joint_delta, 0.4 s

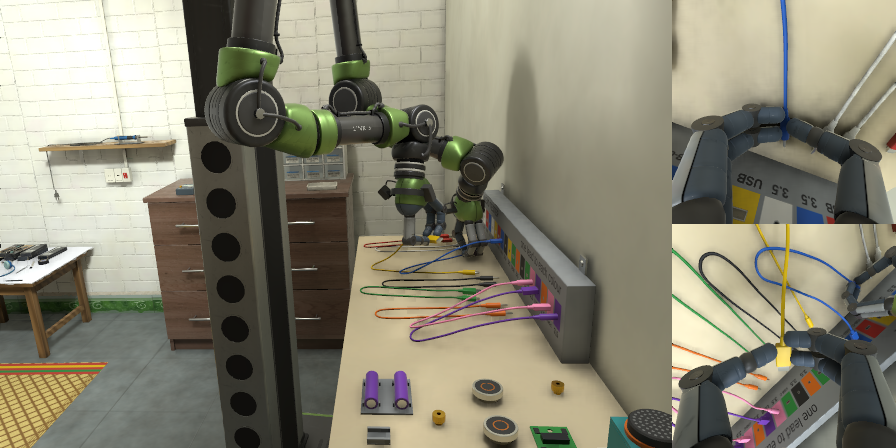R joints -44 -20 108 -11 -103 -15, 291 -45 896, 29 28 -92, 44 81 38, 8, tips 0 -15 128, 12 8 130, -12 12 130. L joints -22 -2 75 -23 -99 -41, 373 138 801, 3 -8 -100, -42 90 -9, 2, tips 0 11 129, 12 -8 130, -12 -9 130. Torso joints 801. Base. Camera 321 -1067 1225, -21 94 -27, 98 20 -5

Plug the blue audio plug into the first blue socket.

R500500500500500500492t500505498i500496498m500495498 L500491535498476490498t500498499i500502499m500503498 B500500500
